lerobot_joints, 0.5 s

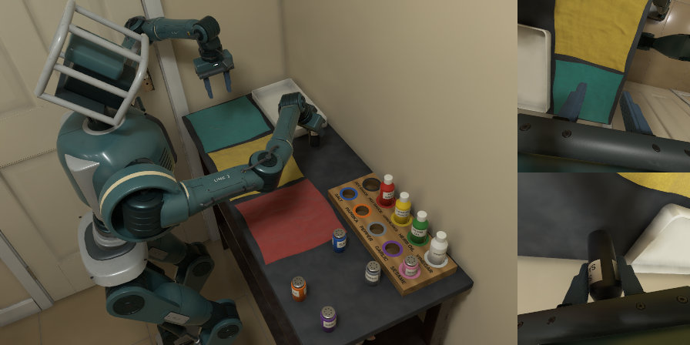R joints 76 -6 -81 50 -121 61 -151, 631 110 886, 45 26 -85, -49 87 0, 38. L joints 107 61 -86 119 -74 102 -30, 373 246 1056, 1 -1 -100, -100 -1 -1, 50. Torso joints 369. Base. Camera 89 -1001 1897, 21 69 -69, 92 -38 -11
{"right_j1.pos": 76.5, "right_j2.pos": -6.0, "right_j3.pos": -81.4, "right_j4.pos": 49.6, "right_j5.pos": -121.5, "right_j6.pos": 60.7, "right_j7.pos": -150.5, "right_grip.pos": 35, "left_j1.pos": 107.3, "left_j2.pos": 61.3, "left_j3.pos": -86.2, "left_j4.pos": 119.4, "left_j5.pos": -73.6, "left_j6.pos": 101.5, "left_j7.pos": -29.5, "left_grip.pos": 46, "t1.pos": 369.2, "forward.pos": 0.0, "left.pos": 0.0, "turn_left.pos": 0.0}

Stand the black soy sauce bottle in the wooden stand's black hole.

{"right_j1.pos": 78.9, "right_j2.pos": 3.6, "right_j3.pos": -80.9, "right_j4.pos": 60.6, "right_j5.pos": -122.0, "right_j6.pos": 65.8, "right_j7.pos": -142.9, "right_grip.pos": 31, "left_j1.pos": 107.3, "left_j2.pos": 61.3, "left_j3.pos": -86.2, "left_j4.pos": 119.4, "left_j5.pos": -73.6, "left_j6.pos": 101.5, "left_j7.pos": -29.5, "left_grip.pos": 46, "t1.pos": 369.2, "forward.pos": 0.1, "left.pos": 0.0, "turn_left.pos": 0.0}
